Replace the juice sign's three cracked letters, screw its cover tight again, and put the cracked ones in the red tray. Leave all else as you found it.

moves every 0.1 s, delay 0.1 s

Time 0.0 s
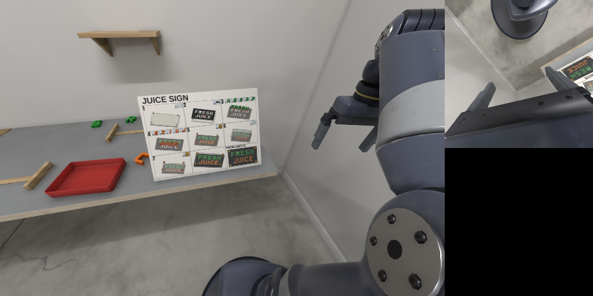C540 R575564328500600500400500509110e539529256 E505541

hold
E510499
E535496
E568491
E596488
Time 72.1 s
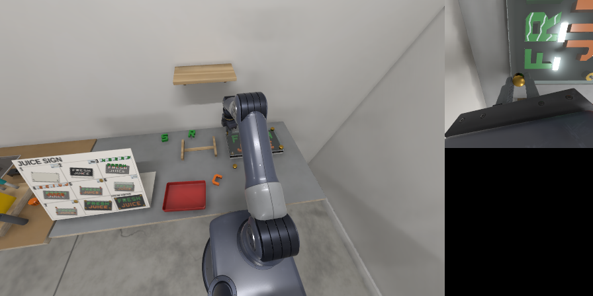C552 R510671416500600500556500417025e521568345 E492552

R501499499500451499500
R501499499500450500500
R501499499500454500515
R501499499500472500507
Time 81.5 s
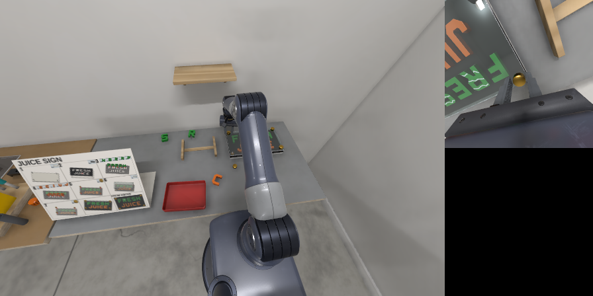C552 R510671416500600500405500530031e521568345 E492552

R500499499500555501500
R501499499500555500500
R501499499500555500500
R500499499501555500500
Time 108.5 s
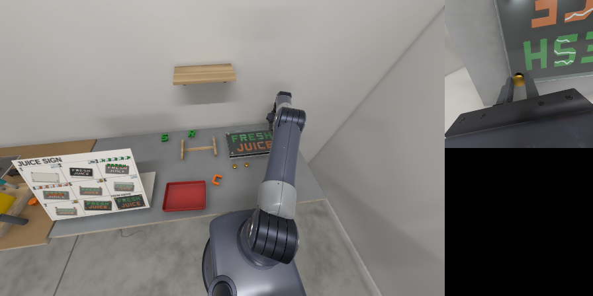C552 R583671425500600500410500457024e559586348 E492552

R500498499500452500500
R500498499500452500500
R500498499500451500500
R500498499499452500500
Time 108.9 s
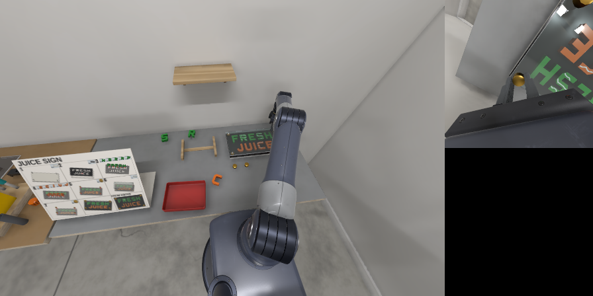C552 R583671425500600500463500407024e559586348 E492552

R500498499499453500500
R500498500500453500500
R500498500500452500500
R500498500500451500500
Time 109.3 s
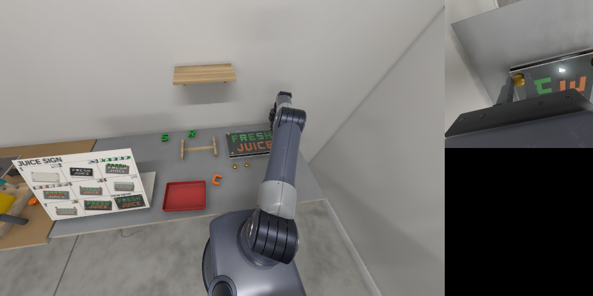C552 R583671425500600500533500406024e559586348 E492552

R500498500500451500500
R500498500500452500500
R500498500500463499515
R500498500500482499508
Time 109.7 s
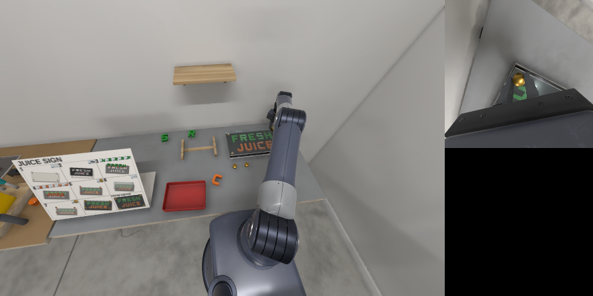C552 R583671425500600500585500447029e559586348 E492552

hold
hold
R500500498500513500500
R500500499500535500500
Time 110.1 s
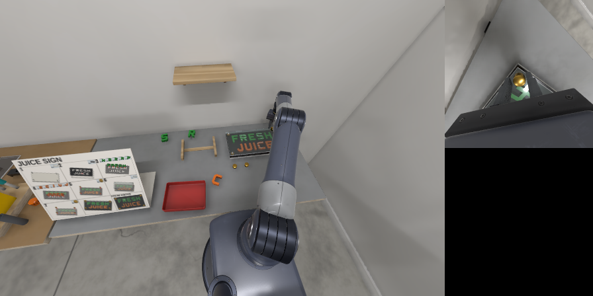C552 R583671425500600500583500444032e559586348 E492552

R500499499500550500500
R499499499500555500500
R499499499500555500500
R500499499500555500500
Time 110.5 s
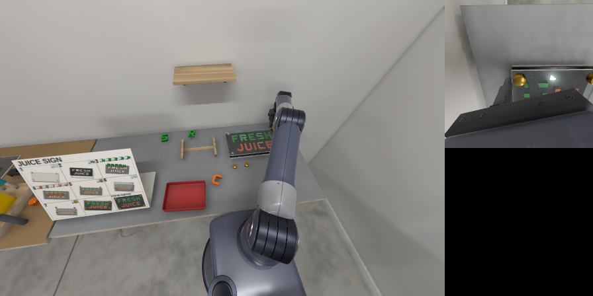C552 R583671425500600500518500402032e559586349 E492552

R500499499501555500500
R500499499501555500500
R500499498500555500500
R500499499500556500500
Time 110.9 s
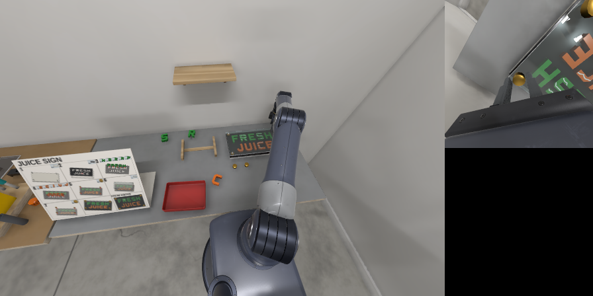C552 R583671425500600500439500421032e559586348 E492552

R500499499500555500500
R500499499500555500500
R500499499500555500500
R500499499500555500500
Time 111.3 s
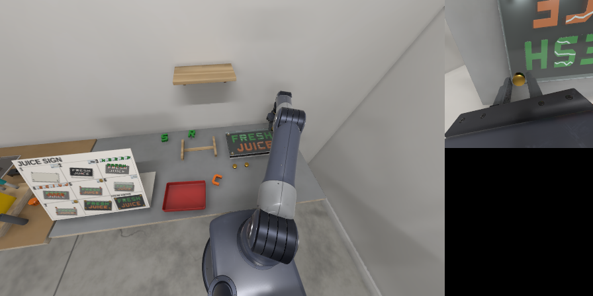C552 R583670425500600500400500492032e559586348 E492552

R499499499501555500500
R499499499501555500500
R500499499500556500500
R500500499500555500500
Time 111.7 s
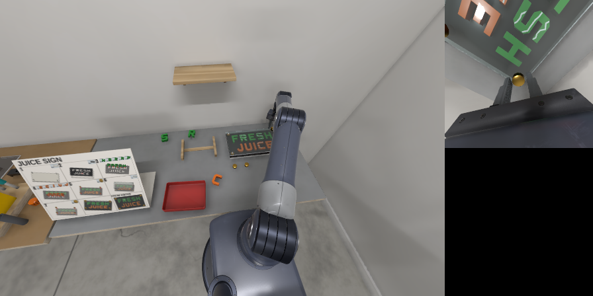C552 R583670425500600500427500569032e559586348 E492552

R500500499500555500500
R500499499501555500500
R500499499501555500500
R500498499500555500500
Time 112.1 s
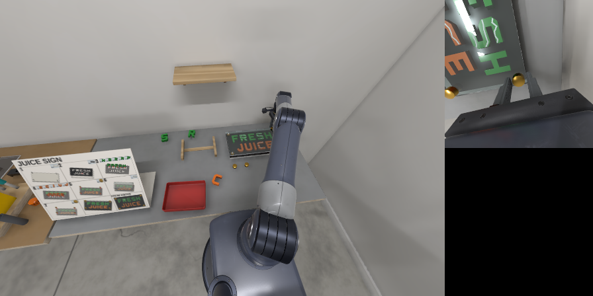C552 R583671425500600500502500600032e559586348 E492552

R500499499500556500500
R500499499500556500500
R500499499501555500500
R500499499501554500500
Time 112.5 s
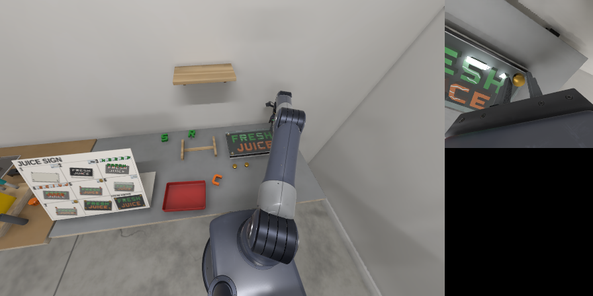C552 R583671425500600500576500565032e559586348 E492552

R499499499500555500500
R499499499500556500500
R500499499500542500500
R500499499500520500500
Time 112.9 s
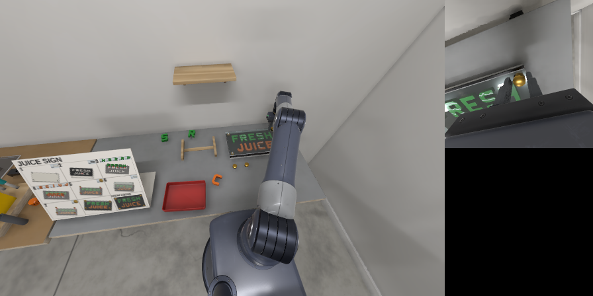C552 R583670425500600500600500495032e559586348 E492552

hold
hold
R500499499500500500486
hold
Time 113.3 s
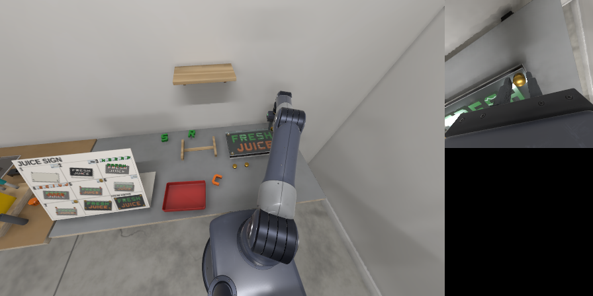C552 R583671425500600499599500490030e559586348 E492552

hold
hold
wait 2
R499499499501500500490
R499499499501496500500
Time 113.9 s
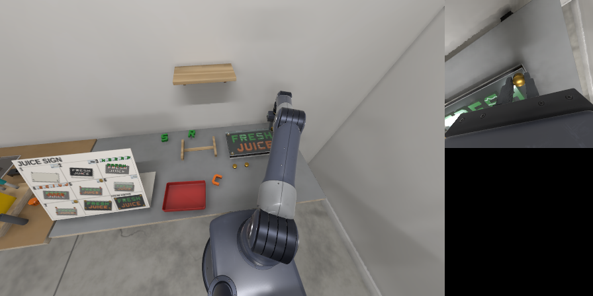C552 R583671425500600500599500490025e559586348 E492552

R499499499500476500500
R500499499500456500500
R500499499500447500500
R500499499500445500500
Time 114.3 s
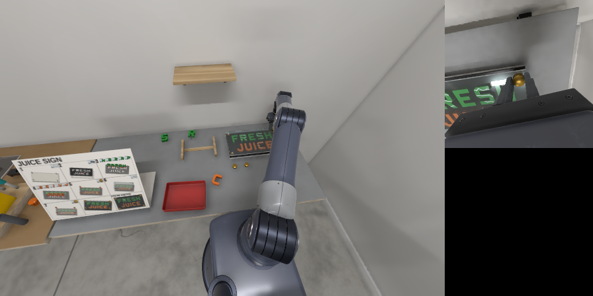C552 R583671425500600500590500543025e559586348 E492552

R500499499500445500500
R500499499500444500500
R500499499500444500500
R500499499500445500500
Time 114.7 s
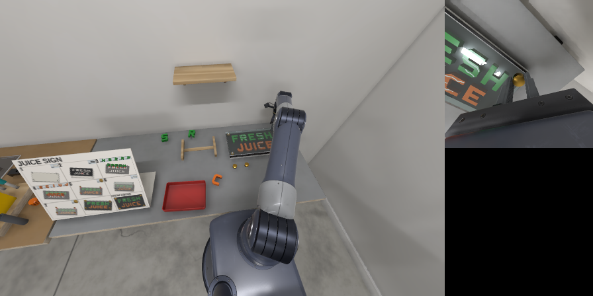C552 R583671425500600500528500596025e559586348 E492552

R500499499500445500500
R500499500500445500500
R500499500500445500500
R500499500500445500500
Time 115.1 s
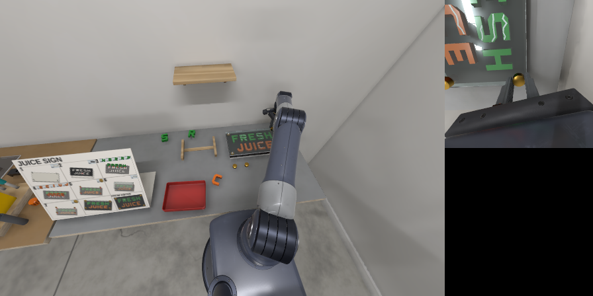C552 R583671425499600500447500585025e559586348 E492552

R500499500500444500500
R500499500500445500500
R500499500500445500500
R500499500501445500500
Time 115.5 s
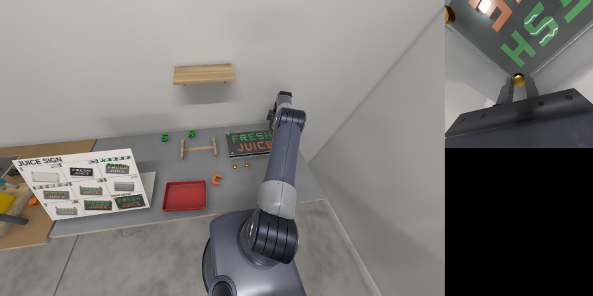C552 R583670425499600499402500518025e559586349 E492552

R500499500501444500500
R499499500500444500500
R499499500500445500500
R499499500501445500500
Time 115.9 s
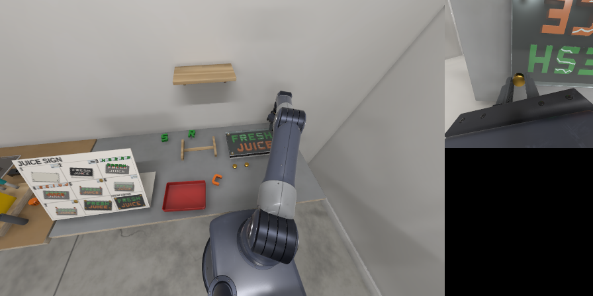C552 R583670425500600499421499438025e559586349 E492552

R499499500501445500500
R499499500500445500500
R499499500500445500500
R499499500500444500500
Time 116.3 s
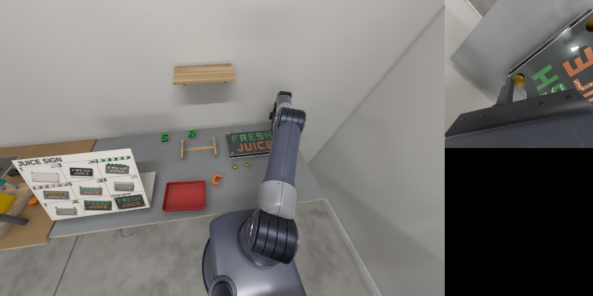C552 R583670425500600500492500400025e559586348 E492552

R499499500500444500500
R499499500500444500500
R499499499500445500500
R499499499500449500514
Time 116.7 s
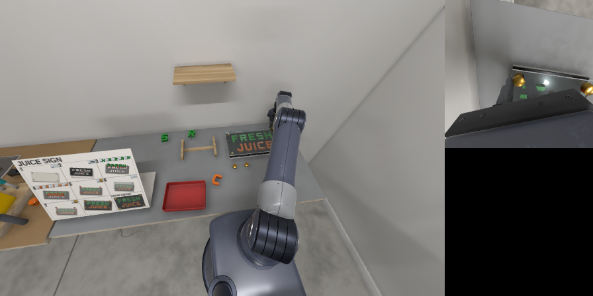C552 R583670425500600500570500428025e559586348 E492552

R499499499500468500507
hold
hold
hold
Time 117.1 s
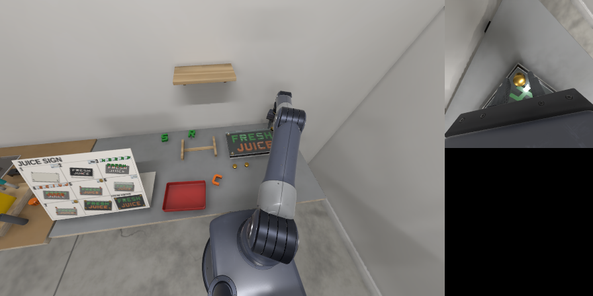C552 R583670425500600500587500450039e559586348 E492552

R500499499500500500500
hold
hold
R500499499500504500500
R500499499500523500500
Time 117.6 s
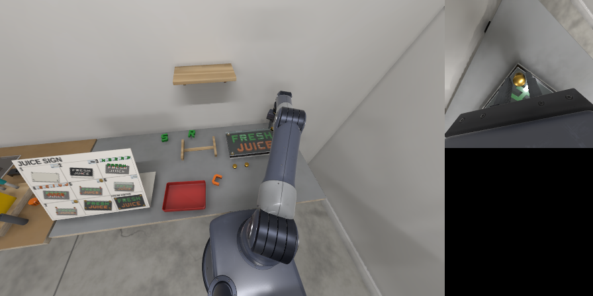C552 R583670425500600500587500450032e559586348 E492552

R500499499500544500500
R500499499500554500500
R500499499500555500500
R500499499500555500500
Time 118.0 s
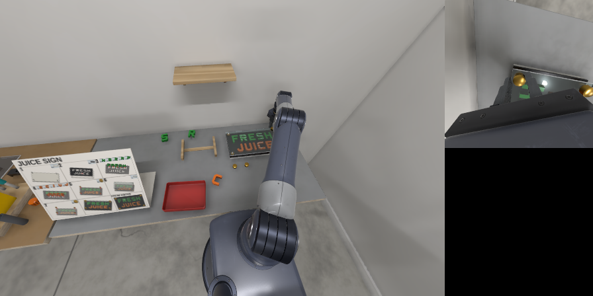C552 R583670425500600500538500408032e559586348 E492552

R500499499500555500500
R499500499500555500500
R499500499500554500500
R500499499500555500500
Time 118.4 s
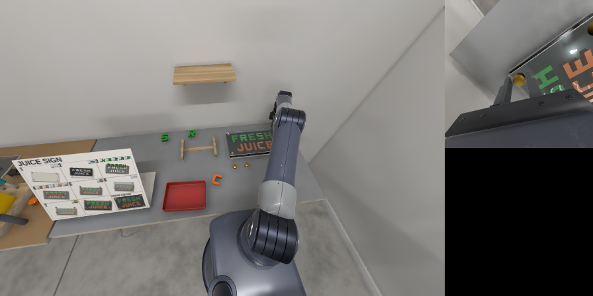C552 R583670425500600500457499410032e559586348 E492552

R500499499500555500500
R500499499500555500500
R500499499500555500500
R500499499500555500500
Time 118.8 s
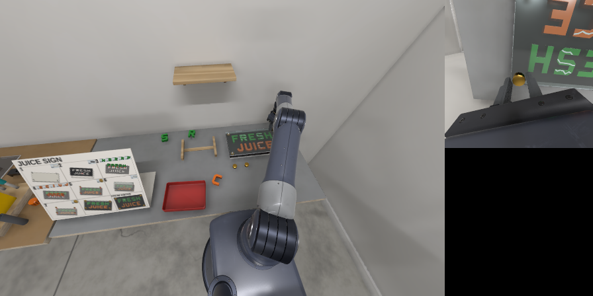C552 R583670425499600500404499471032e559587348 E492552

R500499499500555500500
R500499499500556499500
R500499499500555499500
R499499499501555500500
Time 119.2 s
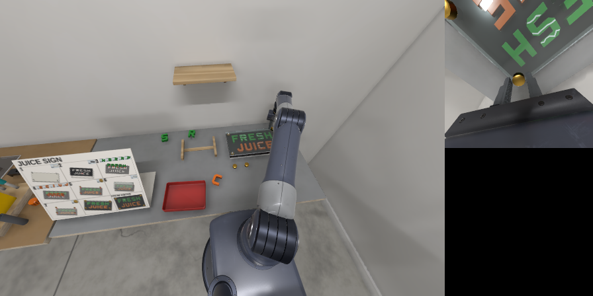C552 R583670425500600499415500552032e559587349 E492552

R500499499501555500500
R500499499500555500500
R500499499500555500500
R500499499501555500500
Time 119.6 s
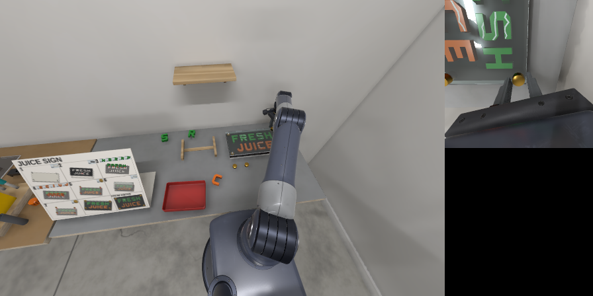C552 R583670425500600499482501598032e559586348 E492552

R500499499501555500500
R500499499500554500500
R499499499500555500500
R499499499500556500500
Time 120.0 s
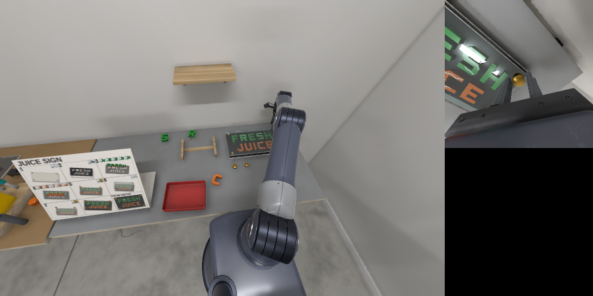C552 R583670425500600500560500580032e559586348 E492552

R500499499500555500500
R500500499500555500500
R500499499501552500500
R500499499501533500500
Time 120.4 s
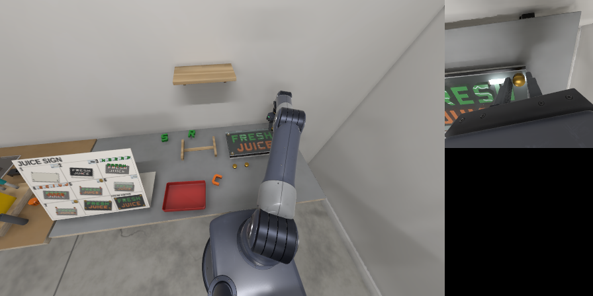C552 R583671425500600500600500509032e559586348 E492552

R500499499500511500500
hold
R500499499500499500486
hold
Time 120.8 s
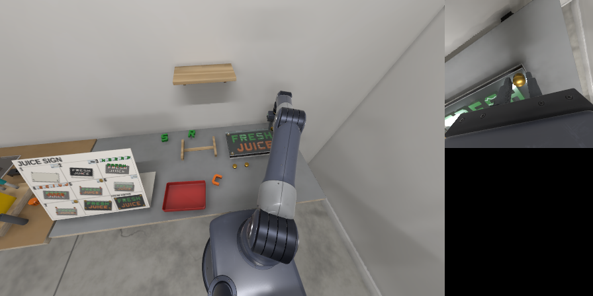C552 R583670425500600500599500490032e559586348 E492552

hold
hold
hold
hold
R499499499500477500490
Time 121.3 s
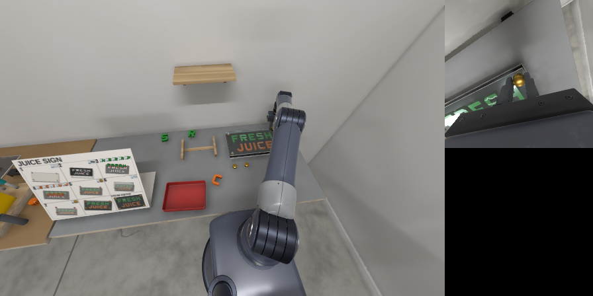C552 R583670425500600500600500490025e559586348 E492552

R499499499500454500500
R499499499500446500500
R500499499500445500500
R500499499500445500500
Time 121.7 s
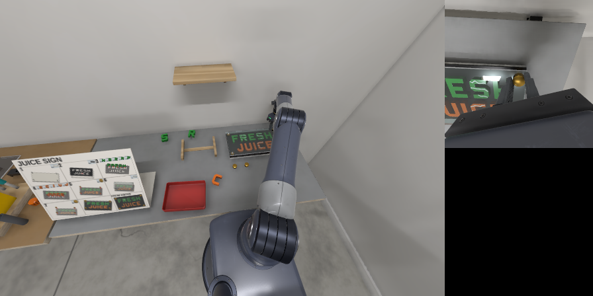C552 R583670425500600500579500562025e559586348 E492552

R500499499500445500500
R500499499500445500500
R500499499500445500500
R500499499500445500500
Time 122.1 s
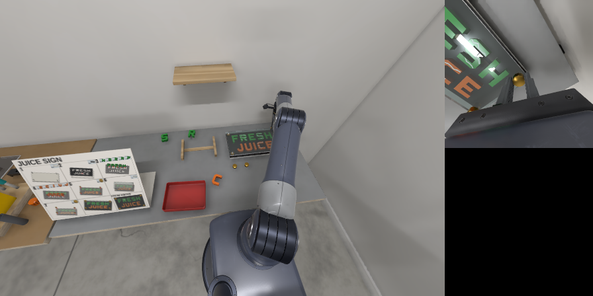C552 R583670425500600500508500600025e559586348 E492552

R500499500500444500500
R500499500500444500500
R500499500500444500500
R500499500500445500500
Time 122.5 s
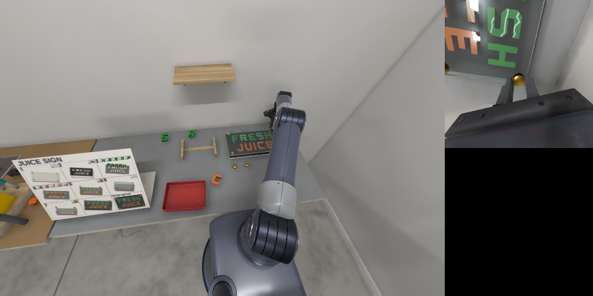C552 R583670425500600500431500572025e559586349 E492552

R500499500500445500500
R500499500500446500500
R500499500500445500500
R500499500500445500500
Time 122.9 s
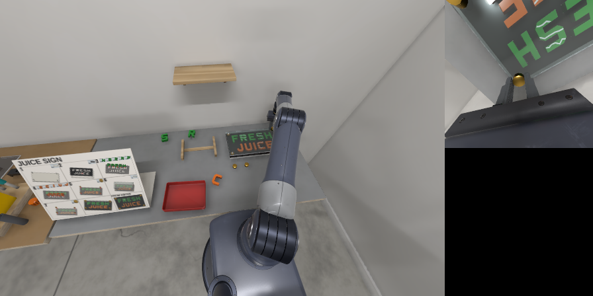C552 R583670425500600499400500497025e559586348 E492552

R499499500500445500500
R499499500500444500500
R499499500500445500500
R499499500500445500500
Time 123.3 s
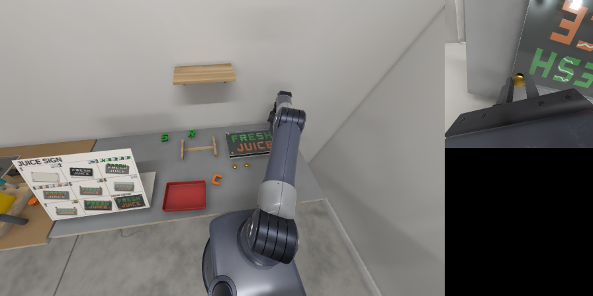C552 R583670425500600500436500423025e559586348 E492552

R499499500500445500500
R499499500500445500500
R499499500500445500500
R499499500500445500500
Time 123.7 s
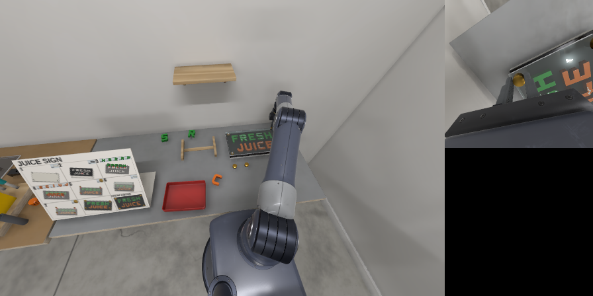C552 R583670425500600500513500401025e559586348 E492552

R499499500500445500500
R499499499500445500500
R499499499500448500515
R499499499500468500507
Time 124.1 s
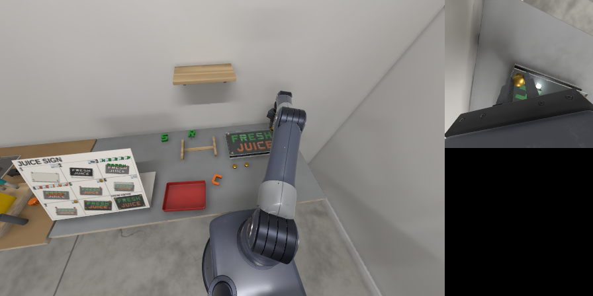C552 R583670425500600500582500442026e559585348 E492552

R499499499500489500500
hold
R500499499500504500500
R500499499500523500500
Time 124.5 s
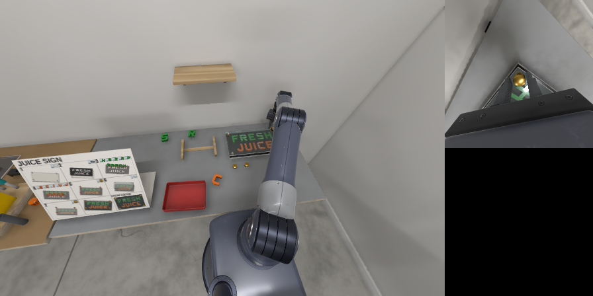C552 R583670425500600500586500449032e559585348 E492552

R500499499500544500500
R500499499500553500500
R500499499500555500500
R500499499500556500500
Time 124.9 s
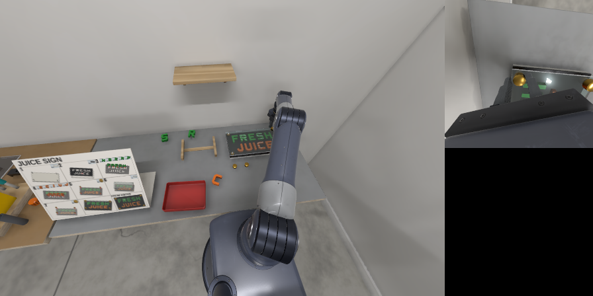C552 R583670425500600500529500404032e559586348 E492552

R500499499500555500500
R500499499500555500500
R500499499500555500500
R500500499500556500500
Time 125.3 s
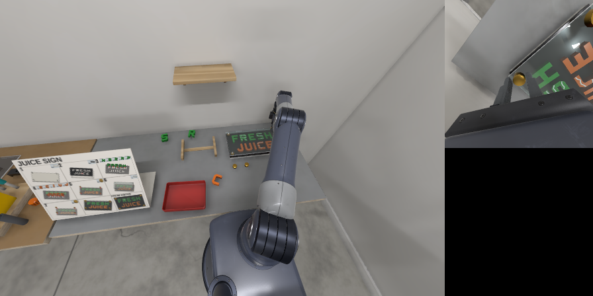C552 R583670425500600500448500414032e559586348 E492552

R499500499500555500500
R499499499500555500500
R500498499501555500500
R500499499501555500500
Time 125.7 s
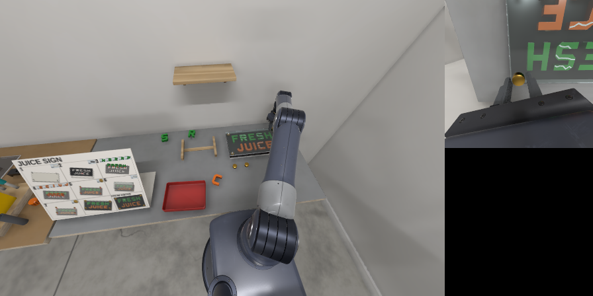C552 R583670425500600500402500481032e559586348 E492552

R500499498500556500500
R500499499500555500500
R500499499500555500500
R500500499500555500500
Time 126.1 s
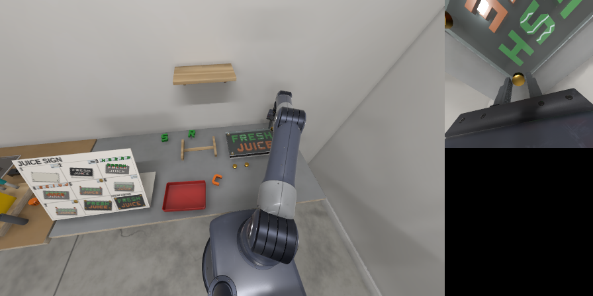C552 R583670425500600500421500561032e559586348 E492552

R500499499501555500500
R500499499501555500500
R500499499500555500500
R500499499500555500500
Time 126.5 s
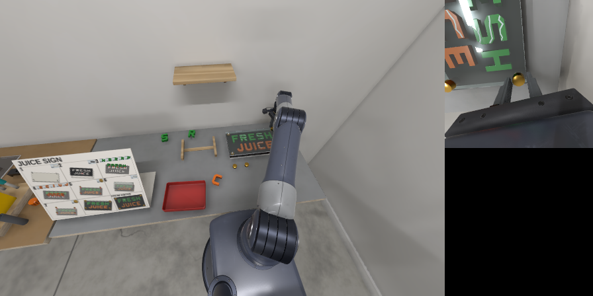C552 R583670425500600500492500600032e559586348 E492552

R499499499501555500500
R499499499501556500500
R500499499500555500500
R500499499500555500500
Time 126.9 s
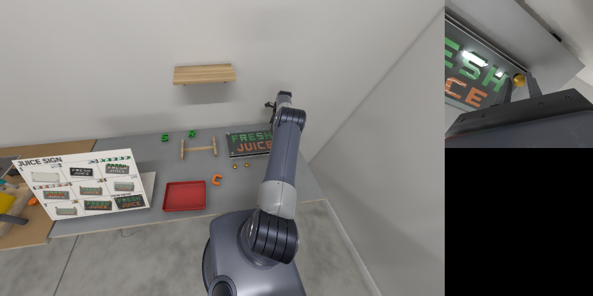C552 R583670425500600500569500573032e559586348 E492552

R500499499500555500500
R500499499500555500500
R500499499501552500500
R500499499501531500500
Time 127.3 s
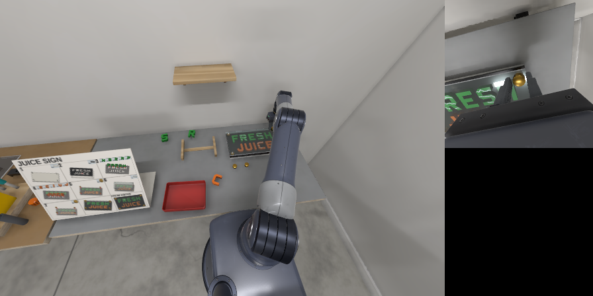C552 R583670425500600500600500500032e559586348 E492552

R500499499500511500500
hold
R499499499500500500486
hold
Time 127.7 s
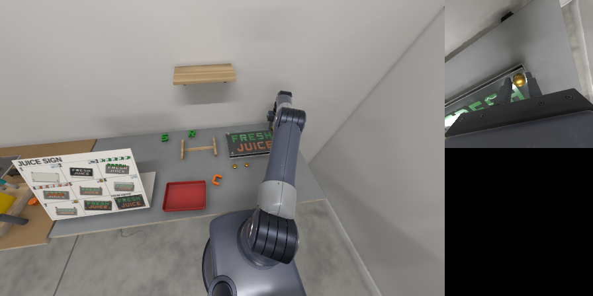C552 R583670425500600500599500490031e559586348 E492552

R500499499
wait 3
R499499499500500500490
R499499499500496500500
R499499499500476500500
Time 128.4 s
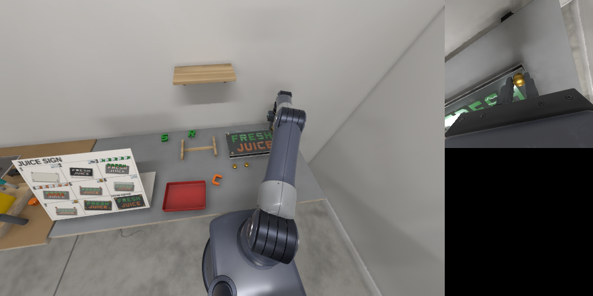C552 R583670425500600500600500490024e559586348 E492552

R500499499500456500500
R500499499500447500500
R500499499500445500500
R500499499500444500500
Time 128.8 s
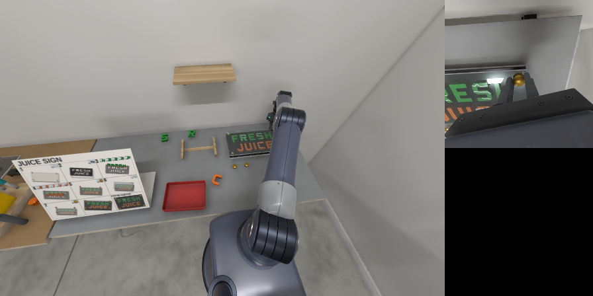C552 R583670425500600500585500553024e559586348 E492552

R500499499500445500500
R500499499500445500500
R500499499500445500500
R500499499500444500500
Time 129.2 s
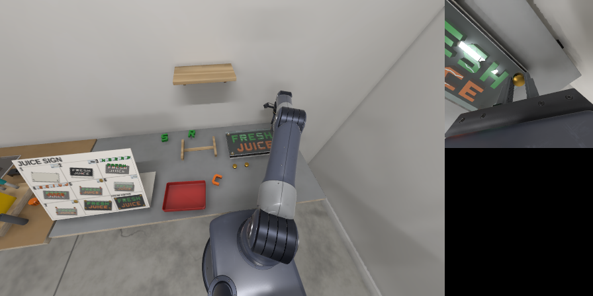C552 R583670425500600500518500598024e559585348 E492552

R500499500500445500500
R500499500500445500500
R500499500500445500500
R500499500500444500500
